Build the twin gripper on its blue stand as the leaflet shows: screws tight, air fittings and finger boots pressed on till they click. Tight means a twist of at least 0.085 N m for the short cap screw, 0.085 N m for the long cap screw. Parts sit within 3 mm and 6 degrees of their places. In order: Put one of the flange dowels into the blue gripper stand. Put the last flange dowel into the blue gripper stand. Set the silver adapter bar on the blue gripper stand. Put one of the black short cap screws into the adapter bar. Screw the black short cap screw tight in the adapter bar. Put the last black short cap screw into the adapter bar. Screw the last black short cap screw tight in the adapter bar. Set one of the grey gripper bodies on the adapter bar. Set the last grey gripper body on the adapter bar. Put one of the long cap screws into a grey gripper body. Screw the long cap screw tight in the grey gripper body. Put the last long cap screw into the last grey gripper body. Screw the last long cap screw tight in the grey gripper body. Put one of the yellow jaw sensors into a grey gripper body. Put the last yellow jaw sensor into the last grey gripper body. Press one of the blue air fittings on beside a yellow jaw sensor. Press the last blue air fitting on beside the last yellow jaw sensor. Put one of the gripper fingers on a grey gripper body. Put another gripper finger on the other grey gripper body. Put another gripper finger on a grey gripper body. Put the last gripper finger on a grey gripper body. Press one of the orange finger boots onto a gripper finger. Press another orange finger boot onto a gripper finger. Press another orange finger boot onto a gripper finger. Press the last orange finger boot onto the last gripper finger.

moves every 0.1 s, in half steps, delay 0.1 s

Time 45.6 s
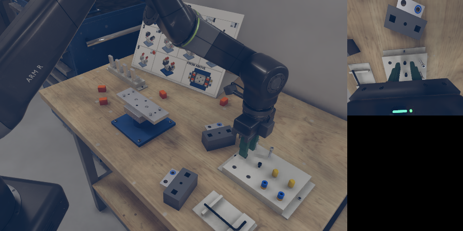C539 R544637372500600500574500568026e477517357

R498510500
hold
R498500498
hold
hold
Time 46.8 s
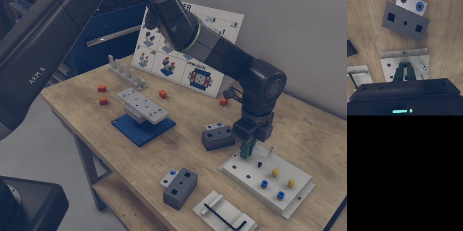C539 R544640372500600500574500568009e478519358

R498484498
R498470498
R498458498
R498452500
R498456500
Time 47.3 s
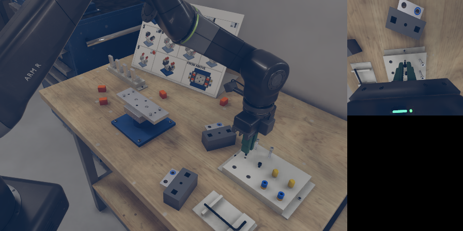C539 R544633372500600500574500568009e476515357

R498468500
R498484500
hold
hold
R483492508500494500500
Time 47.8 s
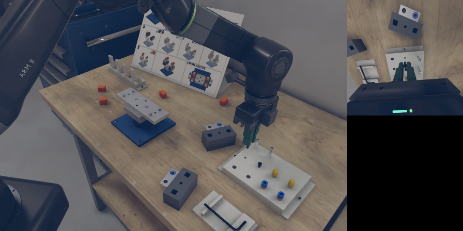C539 R544628373500600500574500568009e473512356

R465488519500486500500
R445482534500476498500
R429478544500464500500
R418474549500454500500
R416476551500448500500
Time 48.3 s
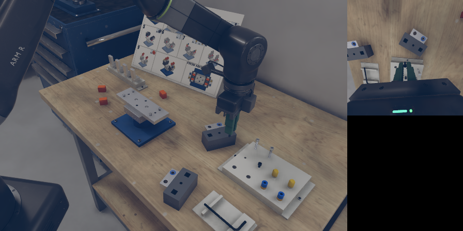C539 R531624381500600500556500583009e465506359

R416478553500444500500
R416478553500440502500
R416480551500438502500
R416480551502436500500
R416482553502438500500
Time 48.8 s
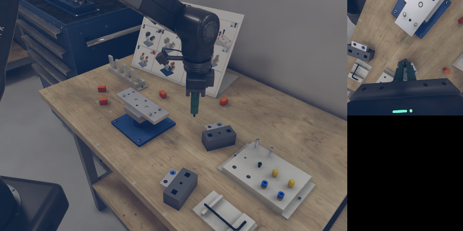C539 R508618396500600500502500600009e450497364

R414484552500440500500
R414488552500442500500
R416490553502446502500
R418498551500452502500
R422506547500460500500
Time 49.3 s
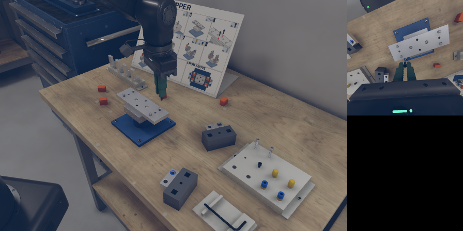C539 R485615411500600500448500586009e435491368

R445518532502472500500
R469522518502482500500
R487514506
R494504499500498500500
R498500498
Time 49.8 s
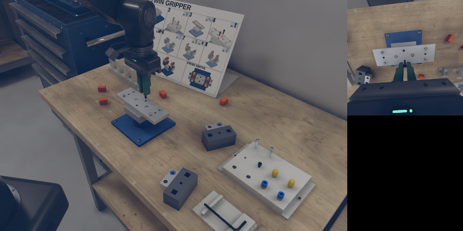C539 R474619418500600500432500574009e429492374

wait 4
R500498498
hold
R498498498
hold
hold
R498504498
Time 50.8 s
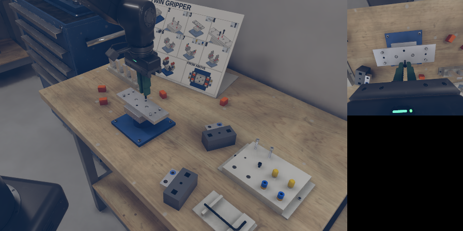C539 R474619418500600500432500574009e429492374

R499508496
R497512495
R496512497
R498508498
hold
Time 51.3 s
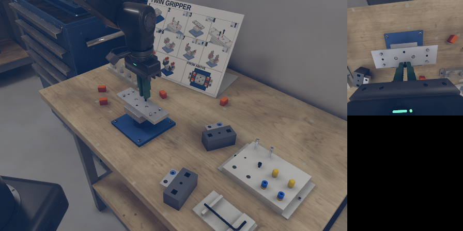C539 R474622418500600500432500574009e430494375

R498498498
hold
R498500500
R498506500
R498512498
R498512498
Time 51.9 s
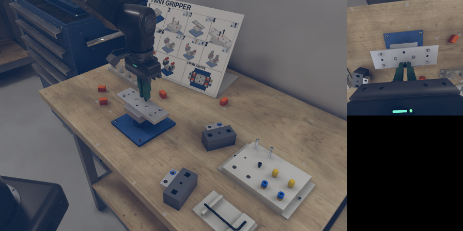C539 R474624418500600500432500574009e431494376

R498510498
hold
hold
R498502498500550500500
R498502498500600500500
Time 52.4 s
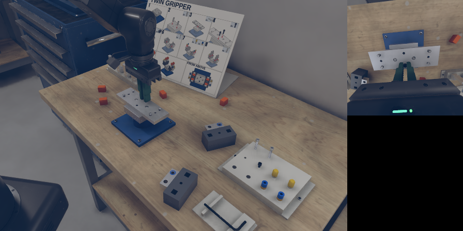C539 R474625418500600500436500577009e431495377

R498502498500614500500
R500502498500616500500
R500502498500616500500
R500502498500616500500
R498502498500616500500
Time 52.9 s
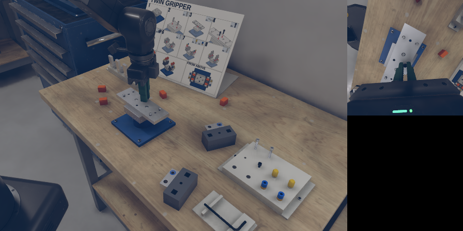C539 R474625418500600500539500592009e431495377

R498502498500616500500
R499502496500618500500
R499502496500618500500
R499502496500616500500
R499502496500616500500
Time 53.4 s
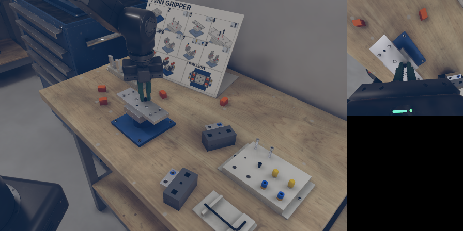C539 R474625418500600500600500505009e431495377

R499502496500616500500
R499502496500616500500
R499502496500618500500
R499502496500618500500
R496502497500616500500
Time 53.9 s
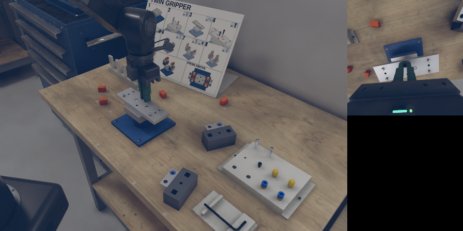C539 R474625418501600500549500413009e431495377

R496502497500616502500
R496500497502616502500
R498500498500616500500
R498500498500616500500
R498500498500616500500
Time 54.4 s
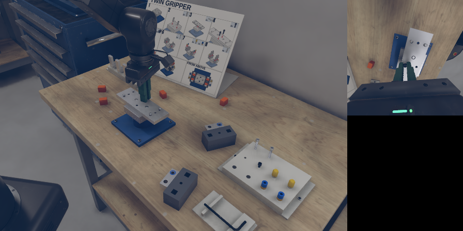C539 R474625418500600500443500418009e432495377

R498500498500616500500
R498500498500616498500
R498500498500616498500
R498500498500608500500
R498500498500566500500
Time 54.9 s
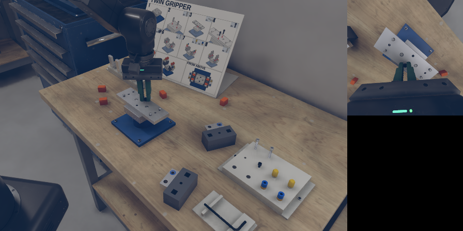C539 R474625418500600500401500514009e431495377

hold
R498500498500502500500
hold
R498500498500500500515
R498500498500500500507
hold
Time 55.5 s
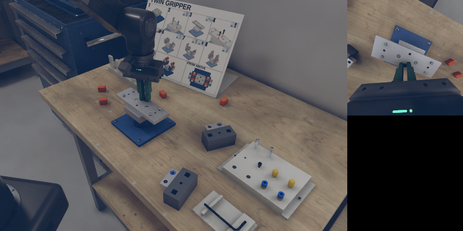C539 R474625418500600500406500533009e431495377

hold
hold
hold
R498498500500490500500
R500498500500450500500
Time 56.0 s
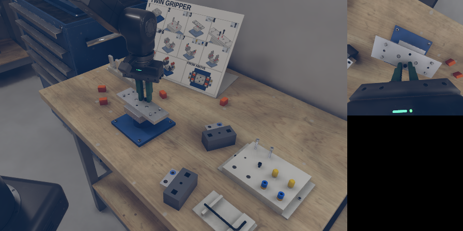C539 R474626417500600500406500533016e432495377

R500498498500406500500
R498500498502388500500
R498500498502384500500
R498498498500384500500
R498498500500384500500
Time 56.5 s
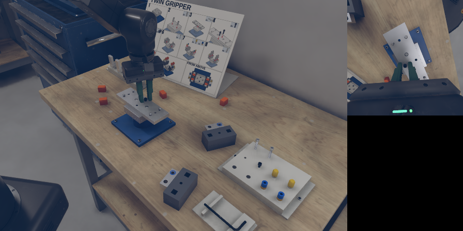C539 R474626418500600500412500453016e432495377

R498498500500384500500
R498498498500384500500
R498498498500384500500
R498498498500384500500
R498498500500384500500
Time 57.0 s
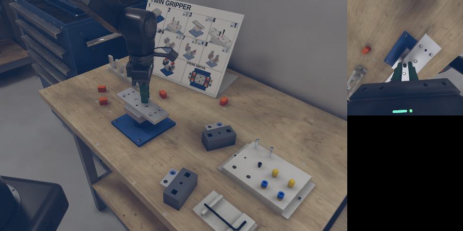C539 R474626418500600500504500400016e432495377

R498498500500384500500
R498498498500384500500
R498498498500384500500
R498498498500384500500
R498500500500384500500
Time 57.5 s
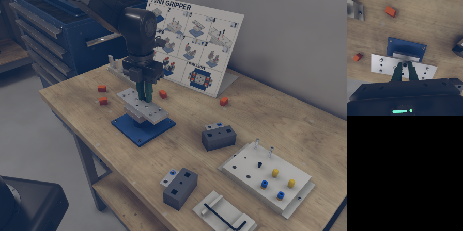C539 R474625418500600500592500460016e431495377

R498500500500384500500
R500498498500384500500
R498498498500384500500
R498498498502384500500
R498498498500382500500
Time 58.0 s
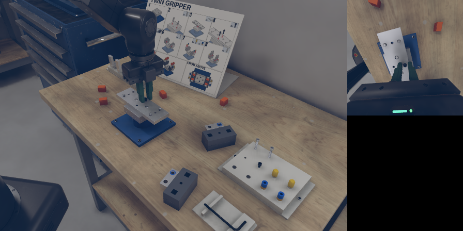C539 R474626418500600500576500565016e432495377

R498498498500384500500
R498498500500384500500
R498498498500384500500
R498498498500384500500
R498498500502392500500
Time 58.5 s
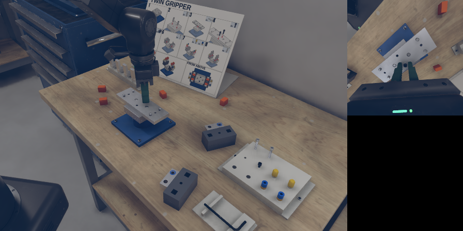C539 R474625418500600500474500597016e431495377

R498498500502434500500
R498498498500478500500
hold
hold
R500500498500500500484
hold
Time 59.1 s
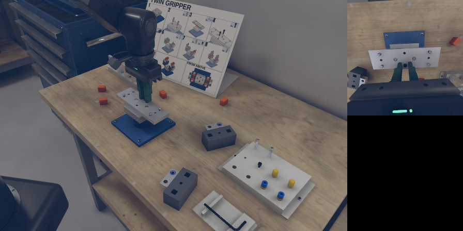C539 R474625418500600500429500571016e431495377

R498498500
hold
hold
hold
R498498498500528498500
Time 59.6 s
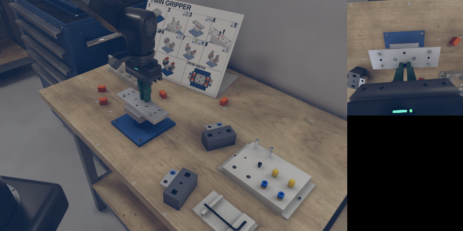C539 R474625418500600500429500571008e432495377

R498498498500574498500
R498498498500606500500
R498498498500614500500
R498498498500616500500
R498498498500616500500
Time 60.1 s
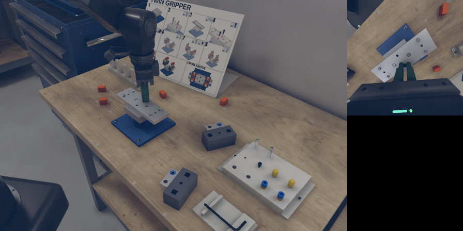C539 R474625418500600500493500600008e431495377

R498498498500616500500
R498498498500616500500
R498498498500616500500
R498498498500616500500
R498498498500616500500
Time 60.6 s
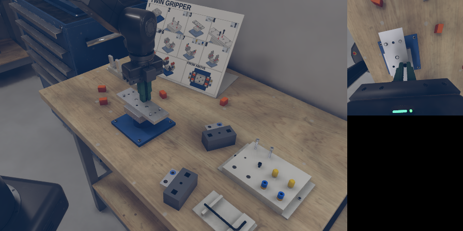C539 R474626418500600500587500550008e431495377

R498498498500616500500
R498498498500616500500
R498498498500616500500
R498498498500616500500
R498498498500616500500
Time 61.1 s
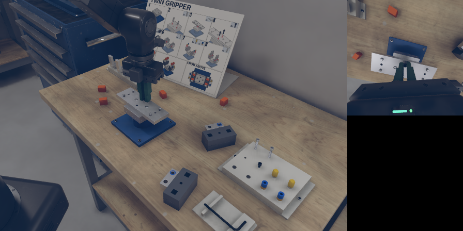C539 R474626418500600500583500444008e431495377

R498498498500616500500
R500498498500616500500
R500498498500616500500
R498498498500618500500
R498498498500618500500
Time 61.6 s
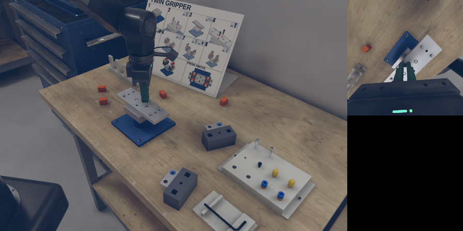C539 R474626418500600500486500401008e431495377

R498498498500616500500
R498498498500616500500
R498498498500616500500
R498498498500616500500
R498498498500616500500
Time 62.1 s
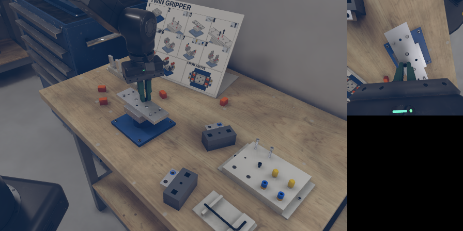C539 R474626418500600500404500471008e431495377

R498498498500588500500
R498498498500542500500
hold
hold
R498498498500500500515
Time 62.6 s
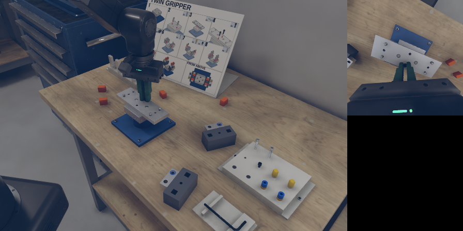C539 R474626418500600500406500533008e431495377

R498498498500500500508
hold
hold
hold
hold
R498500498500492500500
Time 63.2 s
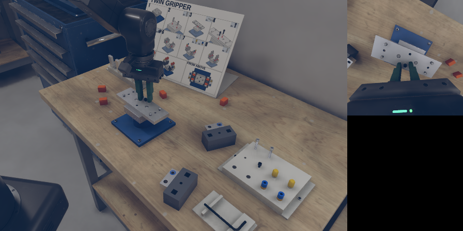C539 R474626418500600500406500533016e431495377

R498500498500450500500
R498498498500406500500
R500498500500388500500
R500498500500384500500
R498498498500384500500
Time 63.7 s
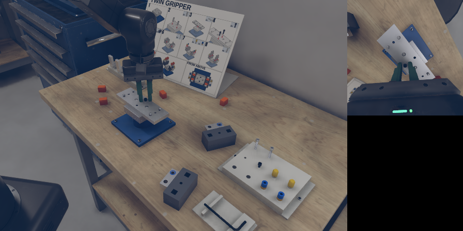C539 R474626418500600500403500474016e432495377

R498498498500384500500
R498498498500384500500
R498498498500384500500
R498498498500384500500
R498498500500384500500
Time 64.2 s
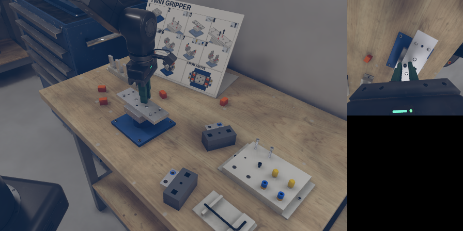C539 R474626418500600500481500402016e432495377

R498500500500384500500
R498500498500382500500
R498498498500382500500
R498498498500384500500
R498498498500384500500
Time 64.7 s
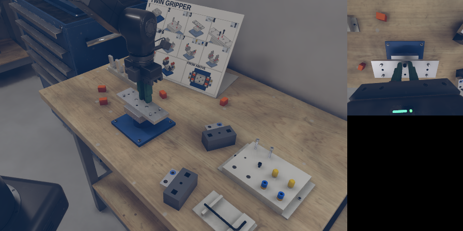C539 R474626418500600500581500441016e432495377

R498498498500384500500
R498498500500384500500
R498498500500384500500
R498498498500384500500
R498498498500384500500
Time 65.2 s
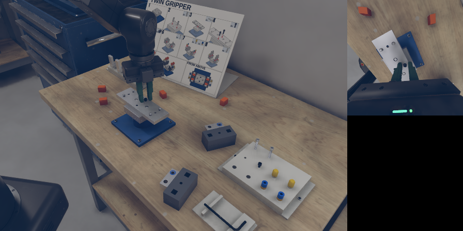C539 R474626418500600500588500547016e432495377

R498500498500384500500
R498500500502384500500
R498498500502384500500
R498498498500384498500
R498498498500384498500
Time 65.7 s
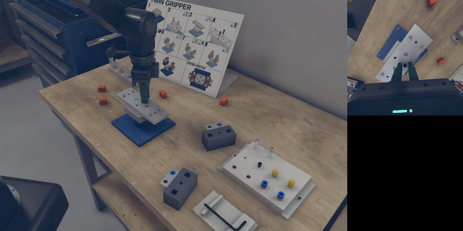C539 R474626418500600500496500600016e432495377

R498498498500392500500
R500498498500434500500
R500498500500478500500
R498498500
hold
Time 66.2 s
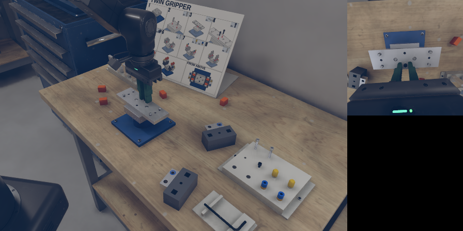C539 R474626418500600500429500571016e432495377

hold
hold
R498498498500500500484
hold
hold
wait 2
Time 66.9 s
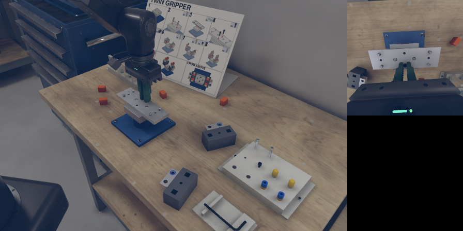C539 R474626418500600500429500571009e431495377

hold
R498500498500528500500
R498500498500574500500
R500500498500606500500
R500500498500614500500
R500500498500616500500
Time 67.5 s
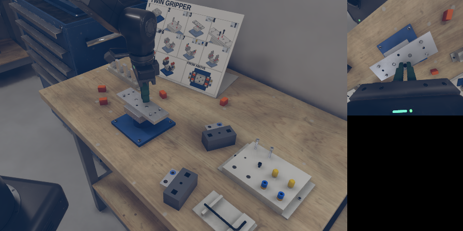C539 R474626418500600500482500598009e432495377

R500500498500616500500
R500500498500616498500
R500500498500616500500
R498500498500616500500
R498500498498616500500
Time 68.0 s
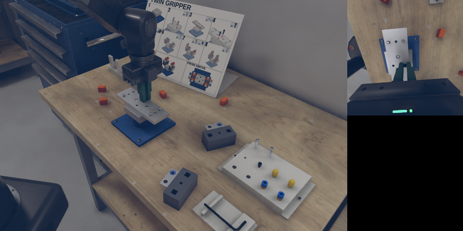C539 R474626418500600501580500559009e432495377

R498500498498616500500
R499500496500616500500
R499500496500616500500
R499500496500616500500
R498500498500616500500
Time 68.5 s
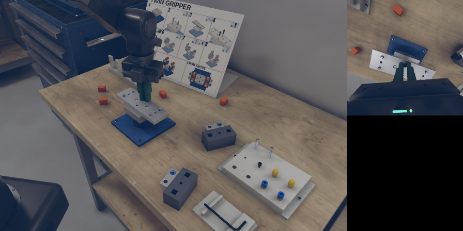C539 R474626418500600500589500453009e432495377

R498500498500616500500
R498500498500616500500
R498500498500616500500
R498500498500618500500
R498500498500618500500
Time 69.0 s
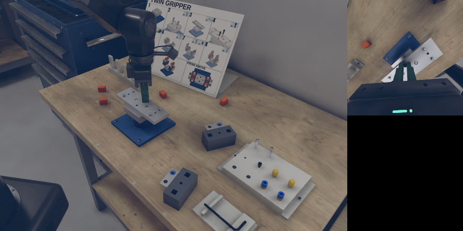C539 R474626418500600500496500400009e432495377

R498500498500616500500
R498500498500616500500
R498500498500616500500
R498500498500616500500
R498500498500616500500
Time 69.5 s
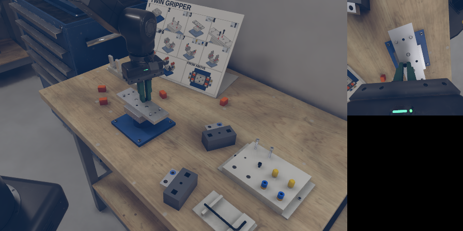C539 R474626418500600500408500460009e432495377

R498500498500616500500
R498500498500590500500
R498500498500542500500
hold
hold
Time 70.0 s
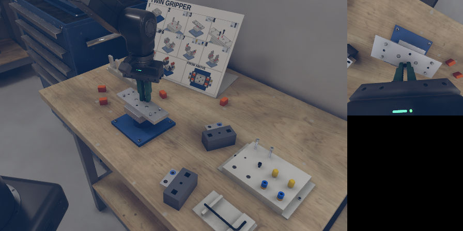C539 R474626418500600500406500533009e432495377

R498500498500500500514
R498500498500500500507
hold
hold
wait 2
R500498500500492500500
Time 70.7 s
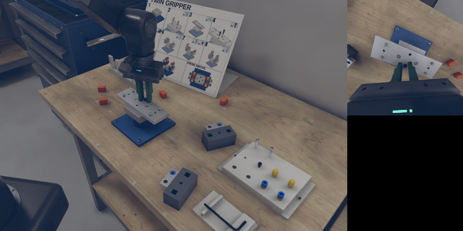C539 R474626418500600500406500533016e432496377

R500498500500450500500
R498498498500406500500
R498498498500388500500
R498498498502384500500
R498498498502384500500
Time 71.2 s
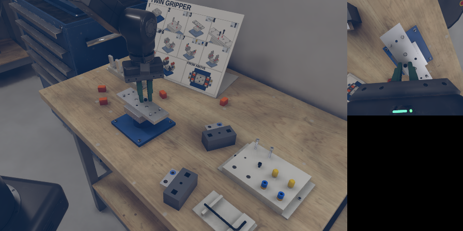C539 R474626418500600500407500463016e432496377

R498498498500384500500
R498498500500384500500
R498498500500384500500
R498498498500384500500
R498498498500382500500
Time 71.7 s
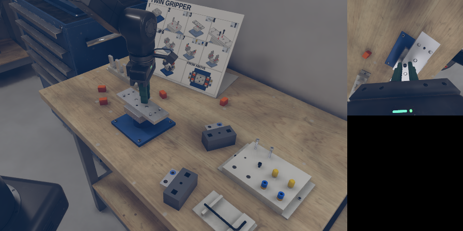C539 R474626418500600500492500400016e432495377

R498498498500384500500
R498498500500384500500
R498500500500384500500
R498500498500384500500
R498498498500384500500
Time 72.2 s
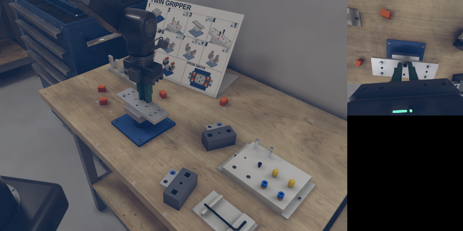C539 R474626418500600500587500450016e432496377

R498498498500384500500
R498498500500384500500
R498498500500384500500
R498498498502384500500
R498500498502384500500
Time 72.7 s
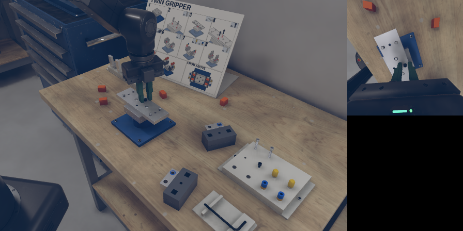C539 R474626418500600500583500556016e432496377

R500498498500384498500
R500498500500384498500
R498498498500384500500
R498498498500384500500
R498498498500384500500
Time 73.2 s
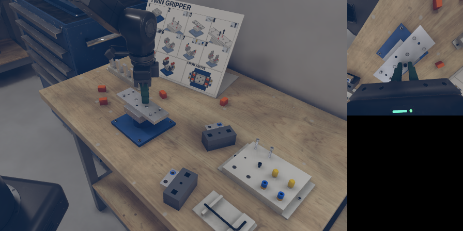C539 R474626418500600500485500599016e432495377

R498498500500392500500
R498500500500434500500
R498500498500478500500
hold
hold
